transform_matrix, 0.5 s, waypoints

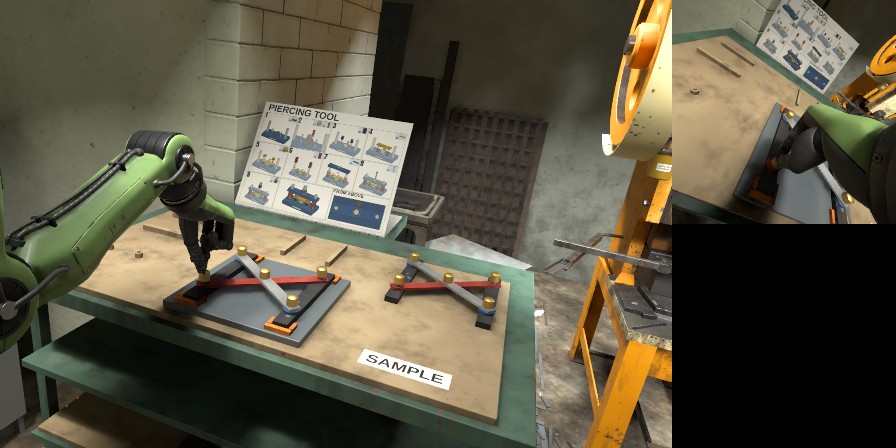R 427 -184 75, 0 0 -100, 100 -10 0, 0, tips 12 41 124, 18 50 125, 7 43 70, -10 41 62. Base. Camera -205 -603 427, 90 28 -34, 34 -94 10
matrix: 0.097 0.995 0.004 0.427 0.995 -0.097 -0.003 -0.184 -0.002 0.004 -1.000 0.075; gripper: 0.000; thumb: 0.012 0.041 0.124; index: 0.018 0.050 0.125; middle: 0.007 0.043 0.070; ring: -0.010 0.041 0.062
base: 0.000 0.000 0.000

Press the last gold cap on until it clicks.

matrix: 0.105 0.994 -0.001 0.457 0.994 -0.105 -0.002 -0.186 -0.002 -0.001 -1.000 0.089; thumb: 0.016 0.054 0.121; index: 0.018 0.040 0.122; middle: 0.007 0.043 0.071; ring: -0.010 0.040 0.063
